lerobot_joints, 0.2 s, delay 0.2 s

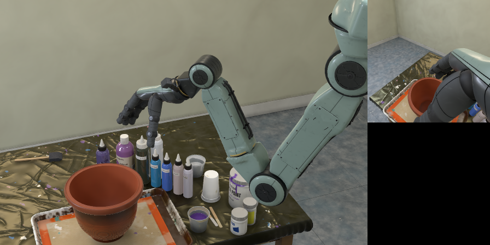R joints 0 18 133 3 -104 40, 615 52 479, 25 42 -87, 88 -47 3, 115, tips 19 -13 148, 27 125 149, 5 126 150, -16 126 145. Torso joints 793. Camera -94 1270 1344, 36 -78 -51, -91 -42 0
{"j1.pos": 0.3, "j2.pos": 18.5, "j3.pos": 133.3, "j4.pos": 3.4, "j5.pos": -104.5, "j6.pos": 39.6, "grip.pos": 100, "thumb_x.pos": 19.4, "thumb_y.pos": -12.8, "thumb_z.pos": 147.5, "index_x.pos": 27.3, "index_y.pos": 125.1, "index_z.pos": 149.1, "middle_x.pos": 5.1, "middle_y.pos": 125.7, "middle_z.pos": 149.9, "ring_x.pos": -16.2, "ring_y.pos": 126.1, "ring_z.pos": 145.5, "t1.pos": 793.0}

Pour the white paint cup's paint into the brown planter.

{"j1.pos": 16.3, "j2.pos": 13.8, "j3.pos": 132.3, "j4.pos": 15.7, "j5.pos": -98.2, "j6.pos": 34.6, "grip.pos": 100, "thumb_x.pos": 19.3, "thumb_y.pos": -12.8, "thumb_z.pos": 147.6, "index_x.pos": 27.3, "index_y.pos": 125.1, "index_z.pos": 149.1, "middle_x.pos": 5.1, "middle_y.pos": 125.7, "middle_z.pos": 149.9, "ring_x.pos": -16.3, "ring_y.pos": 126.1, "ring_z.pos": 145.5, "t1.pos": 793.0}
